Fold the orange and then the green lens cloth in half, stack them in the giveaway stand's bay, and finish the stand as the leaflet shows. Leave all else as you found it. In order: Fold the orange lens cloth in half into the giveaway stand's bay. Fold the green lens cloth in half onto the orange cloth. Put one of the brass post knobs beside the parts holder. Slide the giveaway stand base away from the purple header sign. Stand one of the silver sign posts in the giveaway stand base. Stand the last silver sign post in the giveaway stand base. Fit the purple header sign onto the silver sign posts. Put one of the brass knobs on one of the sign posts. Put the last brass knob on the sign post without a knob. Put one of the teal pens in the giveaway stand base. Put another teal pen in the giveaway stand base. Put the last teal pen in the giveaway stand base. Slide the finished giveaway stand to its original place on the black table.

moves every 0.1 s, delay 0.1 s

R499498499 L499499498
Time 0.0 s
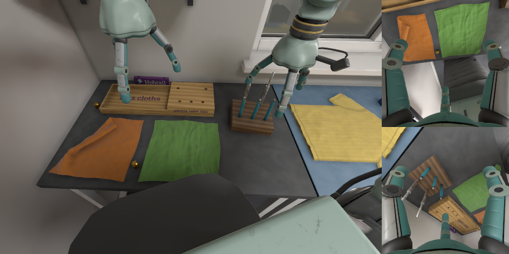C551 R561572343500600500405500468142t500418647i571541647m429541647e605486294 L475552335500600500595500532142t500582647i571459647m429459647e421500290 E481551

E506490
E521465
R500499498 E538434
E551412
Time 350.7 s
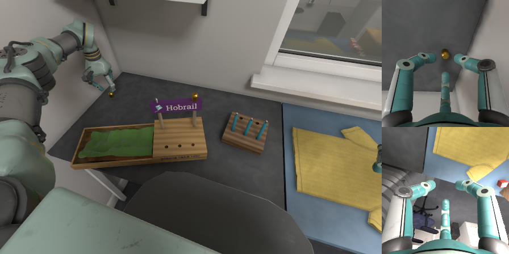C552 R601579280500600500587500451044t500470647i526515647m474515647e642529223 L407627404496600505406498465041t500528647i525486646m475486647e407559331 E519552

hold
hold
hold
L501498498
L501497497
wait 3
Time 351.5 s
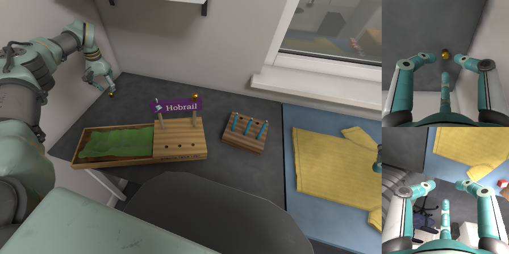C552 R601580280500600500587500451044t500470647i526515647m474515647e642529223 L407627404495600506406498465041t500528647i525486646m475486647e407559331 E519552

hold
L499504499t500495500i496502500m505502500
L498510499
L497519498m505503500
L498525498m502502499
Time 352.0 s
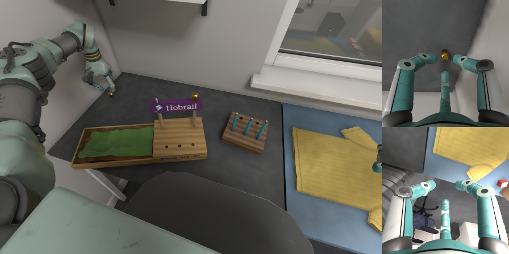C552 R601580280500600500587500451044t500470647i526515647m474515647e642529223 L407628404495600505407498465035t500524647i523487646m478487647e407559331 E519552

L498525498t500495498i494504498m507504497
L499520499t500500501i499501500m501500500
L500511499t500501501m499499501
Lt500502501
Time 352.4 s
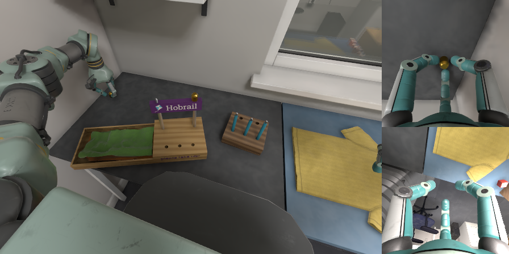C552 R601580280500600500587500451044t500470647i526515647m474515647e642529223 L406636404495600505407498465025t500521646i518490645m483490645e409564331 E519552

Li501499501
hold
hold
Lt500495500i493504500m504503500
Li491505500
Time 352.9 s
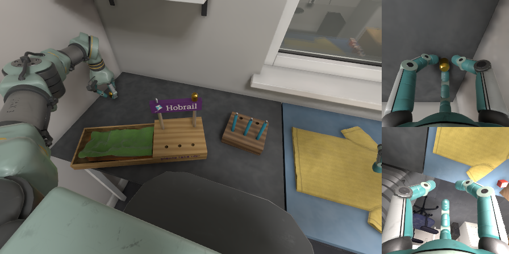C552 R601579280500600500587500451044t500470647i526515647m474515647e642529223 L406638404495600506406498465030t500522647i520489647m480488647e410565332 E519552

Lt500495500i495503500m504503500
Lt500495500i495503500m505503500
Lt500495500m505503500
Lt500498499i496502498m504502498
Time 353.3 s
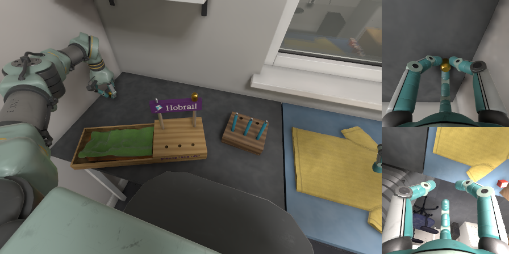C552 R601580280500600500587500451044t500470647i526515647m474515647e642529223 L406638404495600505406498465017t500516647i514492647m484491647e410565332 E519552

Lt500495497i491505495m508504495
Lt500491494i486507491m513507492
Lt500490495i486507492
hold
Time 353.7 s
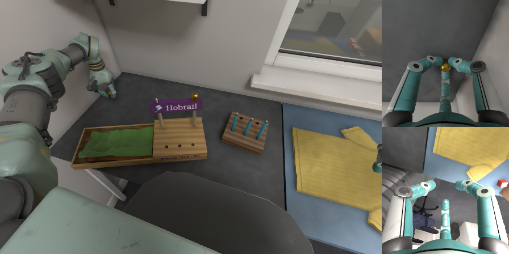C552 R601580280500600500587500451044t500470647i526515647m474515647e642529223 L406638404495600505407498465014t500515646i513494646m486492646e410565332 E519552

Lt500493497i490505495m509505495
hold
hold
L502493496
L504487494
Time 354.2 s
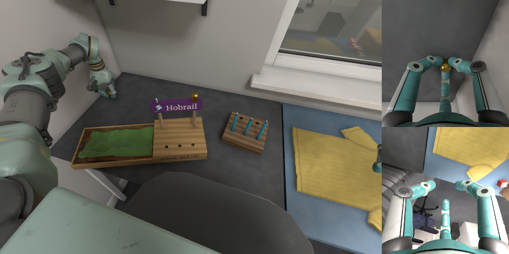C552 R601580280500600500587500451044t500470647i526515647m474515647e642529223 L406638404495600505406498465015t500515646i513494646m485492646e410565332 E519552

L507478490
L511470486500501500500
L518465479500503500500e476475488
L527464472499505499500e475476485
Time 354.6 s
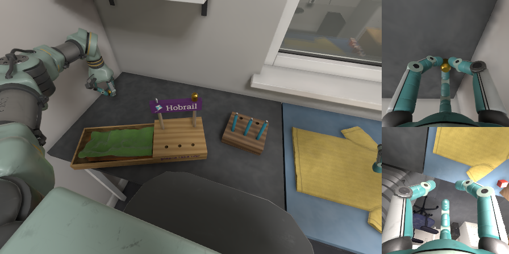C552 R601579280500600500587500451044t500470647i526515647m474515647e642529223 L408633402495600506406498465015t500515646i513494646m485492646e405561329 E519552

L535465464499508498500t500492496i488505493m511507494
L541467458499510498500t500491495i486506492m512507493
L544468455499511498500t500490495i485507491m514508492
L545468454499512498500
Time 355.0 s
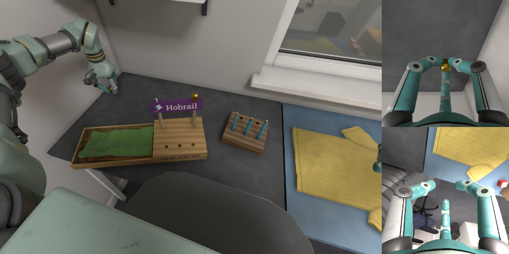C552 R601579280500600500587500451044t500470647i526515647m474515647e642529223 L418621392497600505404499472014t500515646i512493646m485492646e395554323 E519552

L546468455499512497500
L546467456499513498500
L546464458498514499500
L546462461497516500500
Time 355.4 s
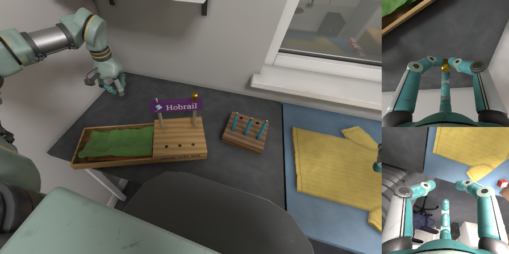C552 R601579280500600500587500451044t500470647i526515647m474515647e642529223 L433611378500600505401501485014t500515646i512493646m485492646e390550319 E519552

L546459464497517500500
L546458465496517500500
L547459465497517501500
L548460465497518501500
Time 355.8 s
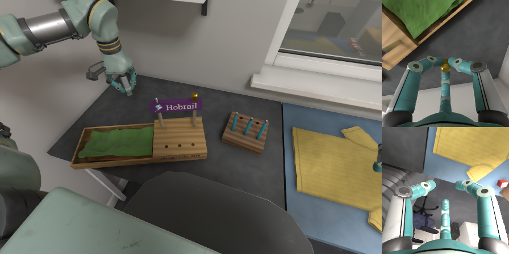C552 R601579280500600500587500451044t500470647i526515647m474515647e642529223 L448599366500600502400500503014t500515646i512493646m485492646e392544320 E519552

L549463465498518501500
L550466465499518500500
L546472468499517500500e530479516
L539479473499515500500
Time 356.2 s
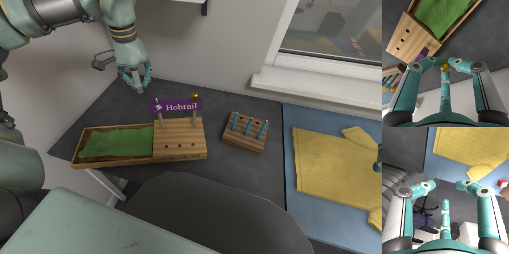C552 R601579280500600500587500451044t500470647i526515647m474515647e642529223 L464587355499600500403499523014t500515646i512493646m485492646e400537325 E519552

L527487481499510500500
L516495488500506499500
L507499494500503499500
Lt500494497i490505495m509505495
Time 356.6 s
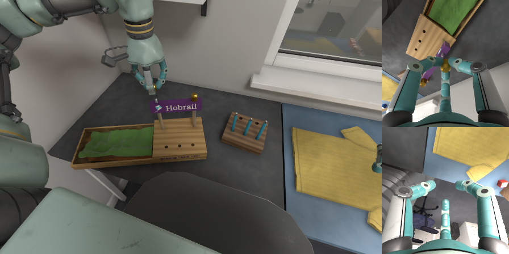C552 R601580280500600500587500451044t500470647i526515647m474515647e642529223 L474582348499600500407499536014t500515646i512493646m485492646e407533329 E519552

hold
hold
hold
hold
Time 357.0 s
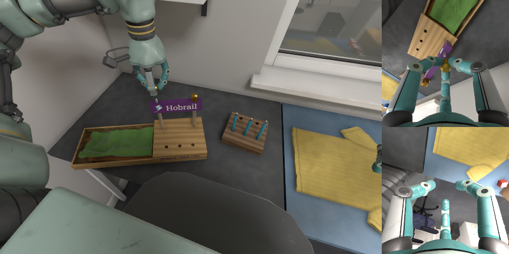C552 R601580280500600500587500451044t500470647i526515647m474515647e642529223 L475583347500600500407500538015t500515646i512494646m485492646e408534329 E519552

hold
L499499500
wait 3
L499502498
L499505497
L498509497
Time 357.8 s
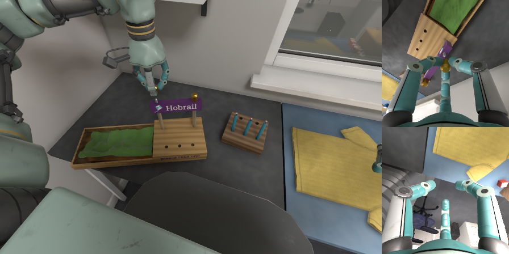C552 R601580280500600500587500451044t500470647i526515647m474515647e642529223 L475583347500600500407500538015t500515646i512494646m485492646e408534329 E519552

L498511497
L498512497
L499512498
L499511499
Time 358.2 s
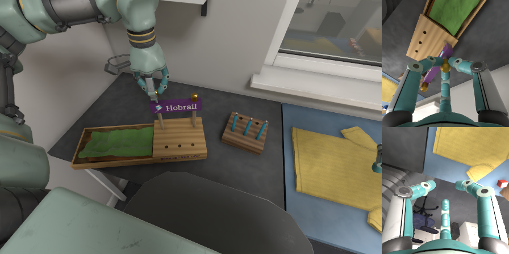C552 R601580280500600500587500451044t500470647i526515647m474515647e642529223 L475587346500600500407500538015t500515646i512494646m485492646e407536329 E519552

L500510499
L499510499
L499512499
L499514499t500492497i488505494m511506495
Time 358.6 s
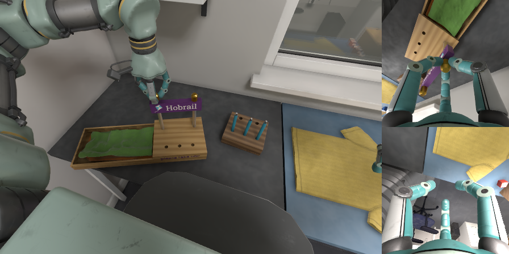C552 R601580280500600500587500451044t500470647i526515647m474515647e642529223 L475590346500600500407500538014t500515646i512494646m485492645e407538330 E519552

L499515499t500491496i486506492m512507494
L499514499t500490496i485507492m513507494
L499513499i485507492
Lt500490496i486508492m514507493
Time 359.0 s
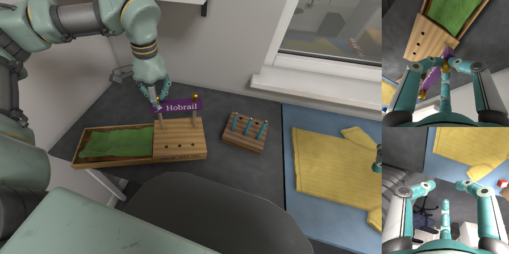C552 R601580280500600500587500451044t500470647i526515647m474515647e642529224 L475593347500600501407500538014t500515645i512494646m485492645e406540330 E519552

hold
L498513500
hold
hold
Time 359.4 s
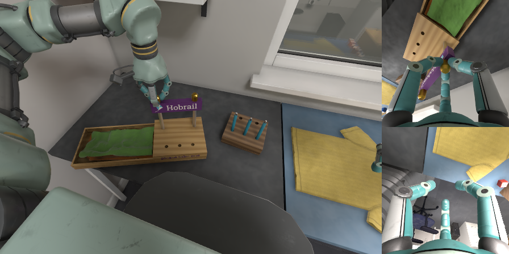C552 R601580281500600500587500451044t500470647i526515647m474515647e642529225 L475593347500600501407500537014t500514645i512494646m485492645e407540331 E519552

hold
L498511499t500495498i493504496m507504497
L498509499t500499500i499500500m501500500
L498505499t500502500i501499500m499499500
L498501499t500503500i502499500m498499500
L499497499t500504501i502499500m497499501
L499492499
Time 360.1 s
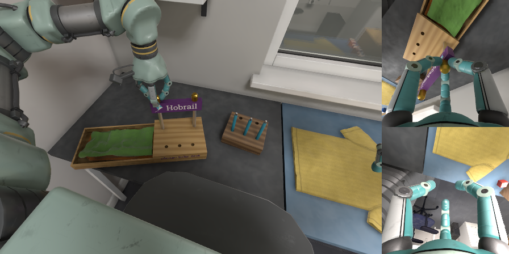C552 R601580281500600500587500451044t500470647i526515647m474515647e642529224 L475593347500600500407500537016t500515644i514492646m485491644e407540331 E519552

L499483499t500503501m497499501
L499475499t500501500m499500500
L499472499m501500500
L499476500i501500500
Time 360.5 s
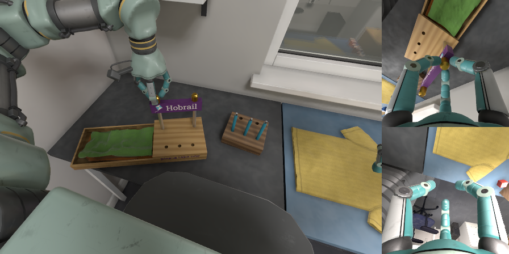C552 R601580280500600500587500451044t500470647i526515647m474515647e642529223 L474589347500600500407500538022t500518645i516491646m482490645e407538329 E519552

L499484500t500502501i503498500m500500501
Lm499499501
L499496499t500503501
hold
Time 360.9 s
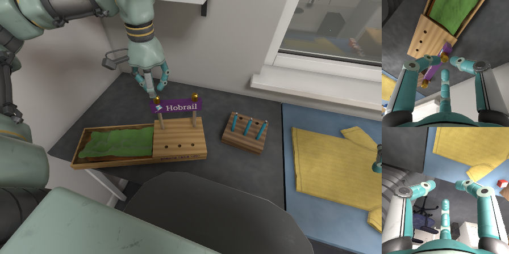C552 R601580280500600500587500451044t500470647i526515647m474515647e642529223 L474583347500600500407500537024t500520646i517490646m482490646e407534329 E519552

Lm499499500
hold
Lt500496500i496502500m503502500
hold
hold
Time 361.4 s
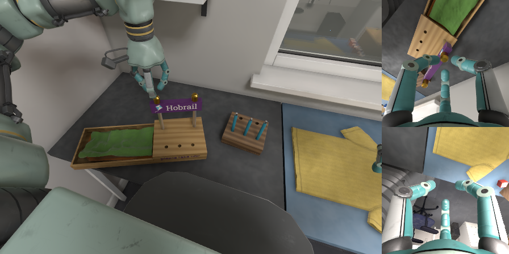C552 R601580280500600500587500451044t500470647i526515647m474515647e642529223 L474583347500600500407500538026t500521646i518490646m482489646e407534329 E519552

Lt500496500i496502500m504502500
Lt500496500i496502500m504502500
Lt500496500
Lt500496500i496502500m504502500
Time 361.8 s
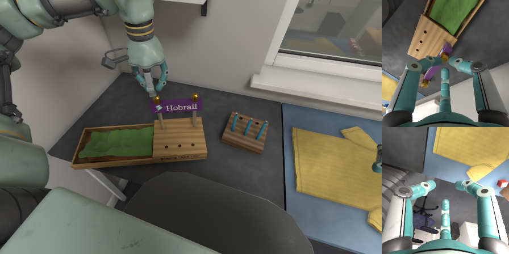C552 R601580280500600500587500451044t500470647i526515647m474515647e642529223 L474583347500600500407500538015t500515646i513492646m486492646e407534329 E519552

Lt500496500i496502500m504502500
Lt500496500i496502500m504502500
Lt500496500i496503500m504503500
Lt500496500i496503500m504503500
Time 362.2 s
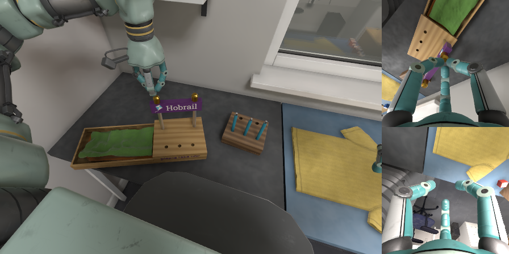C552 R601580280500600500587500451044t500470647i526515647m474515647e642529223 L474583347500600500407500538005t500511646i509495647m490494646e407534329 E519552

Lt500496500i496503500m504503500
Lt500496500i496502500m504502500
Lt500496498i494503497m506503497
Lt500495497i493504496m506504496
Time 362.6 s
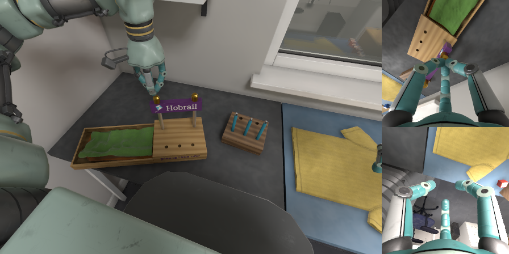C552 R601580280500600500587500451044t500470647i526515647m474515647e642529223 L474583347500600500407500538000t500508647i507496648m493496648e407534329 E519552

Lm507504496
Lt500495498
hold
L500499499
L500503499
L500507499
L499510499
L499511500
L499512500m506504497
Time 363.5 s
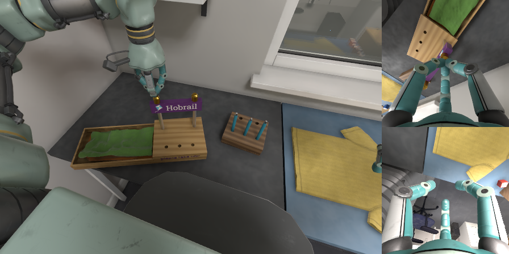C552 R601580280500600500587500451044t500470647i526515647m474515647e642529223 L474585347500600500407500538000t500507647i506496647m493496647e407535329 E519552

L499512499t500496498
L499513499i494503497m506503497
L499515499i494502497
L498515500
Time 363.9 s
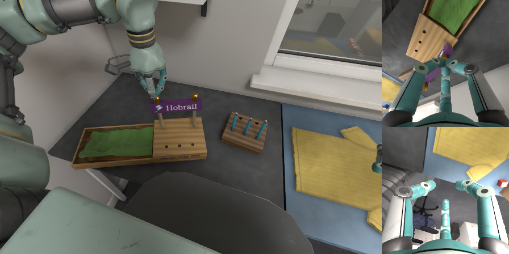C552 R601580280500600500587500451044t500470647i526515647m474515647e642529224 L475587347500600501407500538000t500508647i506498647m493498647e407537330 E519552

Lm505501498
Lt500489494i488505494m511505494
Lt500477486i474513481m525513481
Lt500468476i464519465m536519465
Lt500467475i463520463m537520463
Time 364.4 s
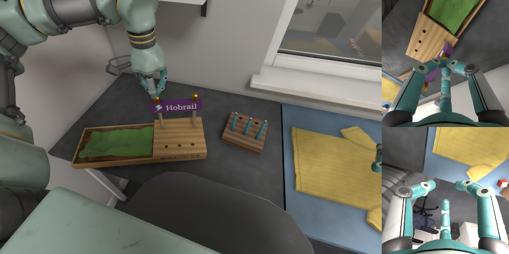C552 R601580281500600500587500451044t500470647i526515647m474515647e642529225 L475587348501600501407500537000t500507647i505499645m495499645e407537331 E519552

L497511499t500471479i467518469m533517469
L497507499t500489490i485508487m515507487
L499500499t500511499i509494500m492493500
L502491499t500519500i518488502m482488502
L512483498500501501500t500517502
L528480497500503500500i514491503
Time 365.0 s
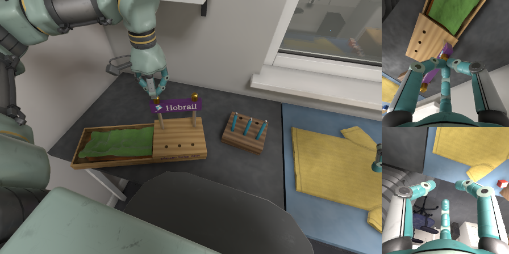C552 R601580281500600500587500451044t500470647i526515647m474515647e642529224 L475587347500600500407500537009t500516645i510495644m490495644e407537330 E519552

L545485497501504500500i506497501
L559493497500505500500
L567499498500506500500
L570503498500507500500
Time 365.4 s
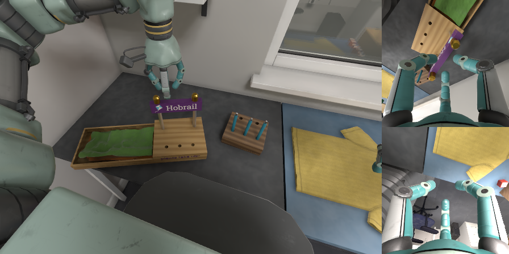C552 R601580280500600500587500451044t500470647i526515647m474515647e642529223 L487582347500600500409500541036t500526647i523487647m477487646e419533335 E519552

L570506498501507499500
L568511497501506499500
L565519497500506499500
L562528498500506499500
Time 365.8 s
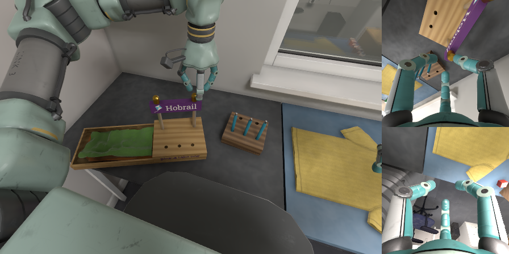C552 R601580280500600500587500451044t500470647i526515647m474515647e642529223 L510584346499600500412499548037t500526647i523487647m477487646e440533340 E519552

L559534498500506499500
L556536498501505499500
L548532498501504500500
L536525498501503500500
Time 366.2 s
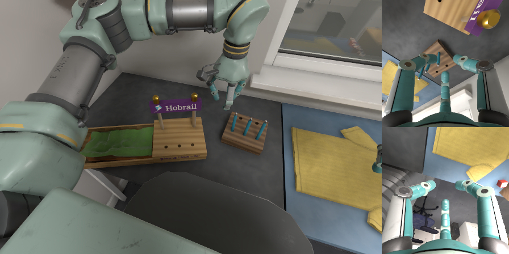C552 R601580280500600500587500451044t500470647i526515647m474515647e642529223 L530594346500600500415500553037t500526647i523487647m477487646e460539341 E519552

L523516499
L511508499
L504502500500501499500
hold
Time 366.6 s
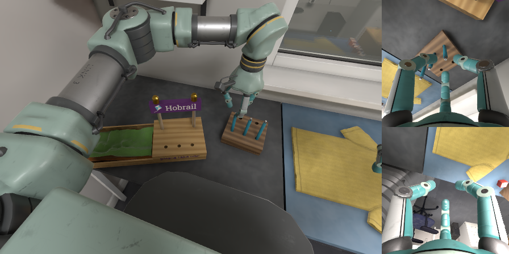C552 R601580280500600500587500451044t500470647i526515647m474515647e641529223 L540601345499600500417499556037t500526647i523487647m477487646e470543340 E519552

hold
hold
L499506498t500495500i496502500m504502500
L499514498
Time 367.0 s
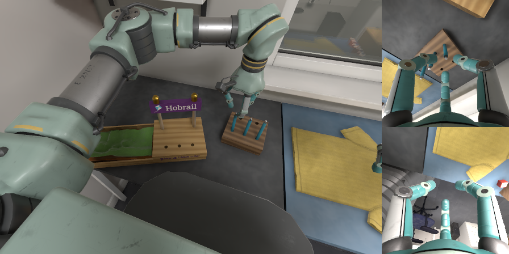C552 R601580280500600500587500451044t500470647i526515647m474515647e641529223 L541602346500600500417500556037t500526647i523487647m477487646e470543340 E519552

L498525498t500494500i496502500m504502500
L498530499t500494500i496502500m504502500
L498526500t500495500i496502500m504502500
L499517500t500495500i496502500m504502500
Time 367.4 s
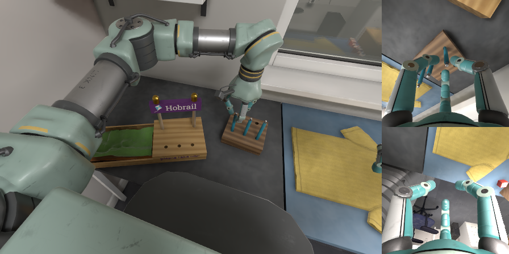C552 R601580280500600500587500451044t500470647i526515647m474515647e641529223 L541610345500600500417500556024t500518647i518490647m482489647e470548341 E519552

L499508499t500495500i496503500m504502500
Lt500495500i496503500m504502500
L499500499500500499500t500494500i495503500m504503500
Lt500494500i495502500m504503500
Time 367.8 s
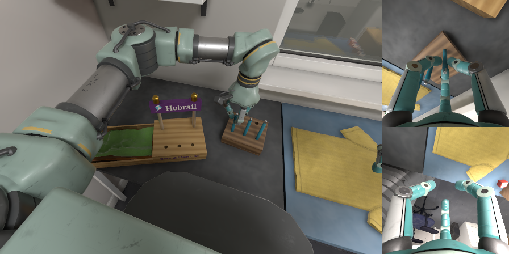C552 R601580280500600500587500451044t500470647i526515647m474515647e641529223 L541613345500600500417500556013t500512647i514492647m486492647e470551341 E519552

Lt500494500i495502500m504503500
Lt500498500i499500500m503501500
Lt500496497i494504496m506503496
Lt500492495i489507493m511506493
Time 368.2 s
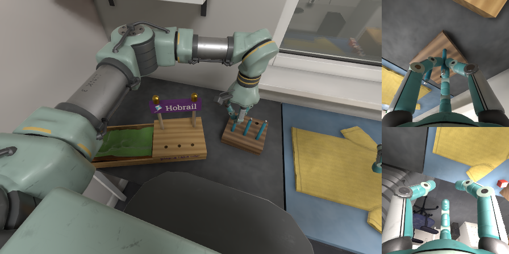C552 R601580280500600500587500451044t500470647i526515647m474515647e641529223 L541613345500600500417500556008t500509648i511493648m488493648e470551341 E519552

Lt500489493i485509490m514508490
Li486508492m513508492
Li486507492
hold
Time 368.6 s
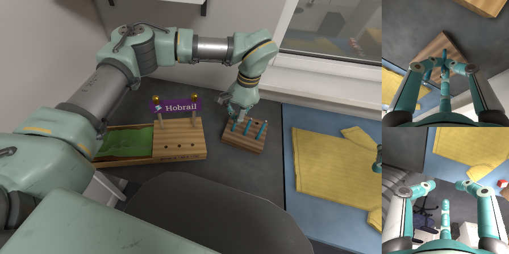C552 R601580280500600500587500451044t500470647i526515647m474515647e641529223 L541613345500600500417500556005t500507646i510495646m489494646e470551341 E519552

hold
hold
hold
L498498499
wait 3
L498494499
L498487499
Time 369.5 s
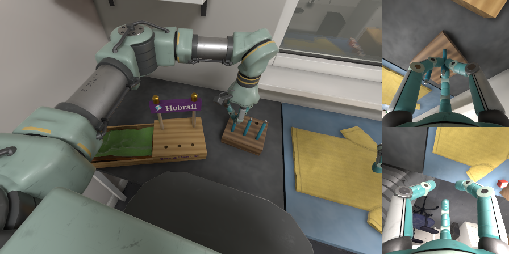C552 R601580280500600500587500451044t500470647i526515647m474515647e641529223 L541613345500600500417500556005t500507646i510494646m489494646e470551341 E519552

L499475499
L498466499
L493461495500498500500
L485461490500496500500
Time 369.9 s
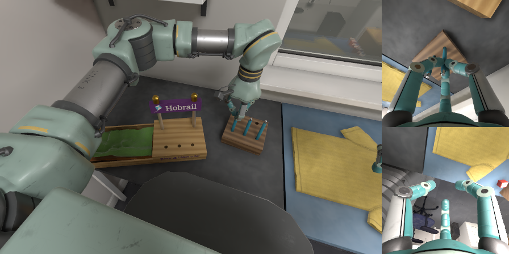C552 R601580280500600500587500451044t500470647i526515647m474515647e641529223 L540607345500600500417500556005t500507646i510494646m489494646e470547341 E519552

L472470481500493500500
L460480474500490500500
L450490469500488500500
L444495467500486500500
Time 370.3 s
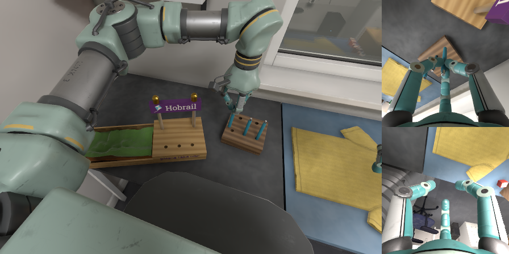C552 R601580280500600500587500451044t500470647i526515647m474515647e641529223 L533597341500600500414500551005t500507646i510494646m489494646e462541341 E519552

L440498471500485500500
L437498476499485500500
L435498483499485501500
L433498487499485501500
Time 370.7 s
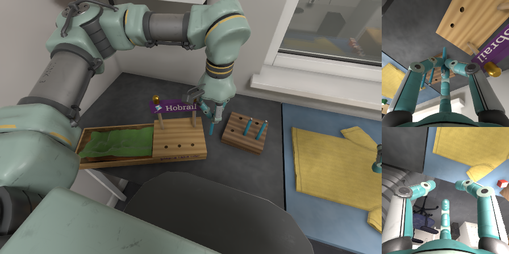C552 R601580280500600500587500451044t500470647i526515647m474515647e642529223 L515596331501600501407501536005t500507646i510494646m489494646e445543342 E519552

L432499490499485501500
L433499491500485500500
L440502492500487500500
L450504493500489500500
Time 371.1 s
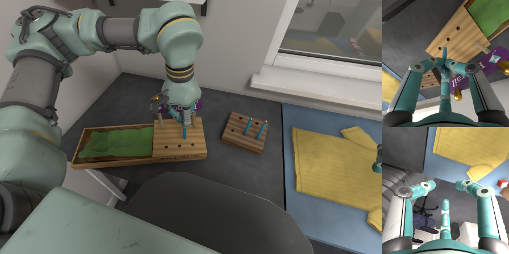C552 R601580280500600500587500451044t500470647i526515647m474515647e642529223 L493595328500600500402500519005t500507646i510494646m489494646e424544338 E519552

L466507495
L480507497500496501500
L491505498500498501500
hold
